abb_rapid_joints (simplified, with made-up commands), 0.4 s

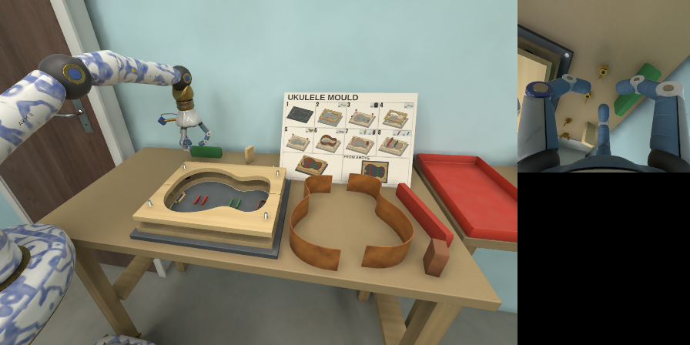R joints 10 58 -15 48 13 74 -19, 660 -175 82, 0 0 -100, 100 -4 0, 39, tips 0 -29 133, 24 14 132, -23 13 132. Torso joints 500. Base. Camera -118 -612 463, 84 20 -51, 21 -98 -4
MoveAbsJ [10.4,58.4,-14.6,48.4,12.8,74.4,-19.1], v10, fine, tool0;
g_MoveTo 39.2;
Set_thumb [0.0,-28.5,132.8];
Set_index [23.8,13.6,132.5];
Set_middle [-23.3,13.3,132.3];
Set_torso [499.7];
Set_base [0.0,0.0,0.0];

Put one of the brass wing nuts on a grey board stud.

MoveAbsJ [10.5,60.1,-14.1,50.4,12.8,70.7,-20.2], v80, fine, tool0;
g_MoveTo 38.9;
Set_thumb [0.0,-27.3,132.8];
Set_index [23.7,13.3,132.4];
Set_middle [-23.7,13.4,132.5];
